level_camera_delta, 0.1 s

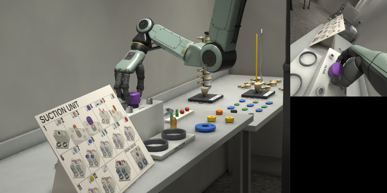R -64 379 1755, 0 100 0, -66 0 -75, 52, tips 19 20 149, 30 91 150, 8 92 149, -13 48 79. Base. Camera 568, -1 22 98, 100 4 0

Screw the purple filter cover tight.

R501500499499499499501t500499500i500500500r500500499 B500500500
